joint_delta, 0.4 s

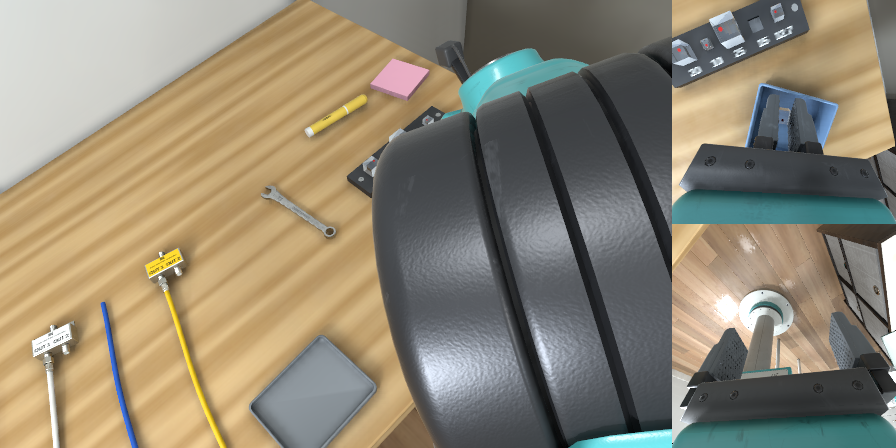R joints -6 25 113 -27 48 25, 561 -282 229, 0 0 -100, 0 -100 0, 94. L joints -17 62 88 -82 21 -100, 798 -23 74, 50 -8 -86, -14 -99 1, 14. Camera 386 229 596, 57 -7 -82, -32 -94 -15

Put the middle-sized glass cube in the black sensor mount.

L499576313620609541494
